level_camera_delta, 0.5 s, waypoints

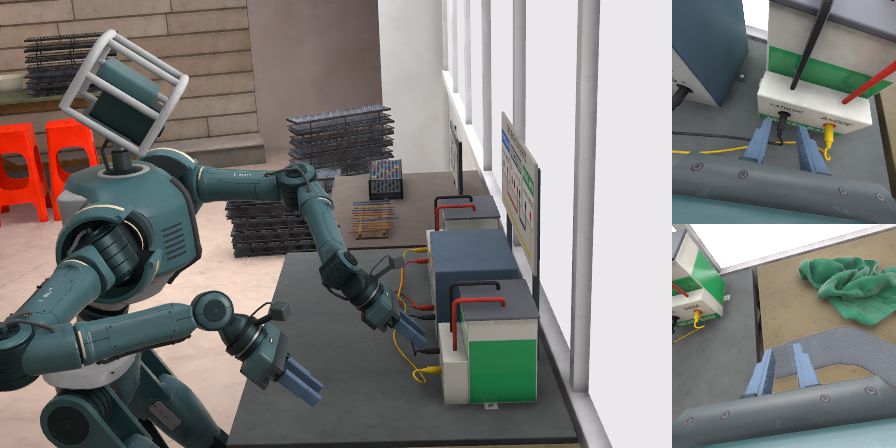R -80 686 1246, 71 70 -3, -5 0 -100, 26. L 115 755 1567, 71 71 -2, -2 -1 -100, 35. Base. Camera 1638, -2 31 95, 100 6 0

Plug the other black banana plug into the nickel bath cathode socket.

R500500500 L462449503500501500530 B500500500
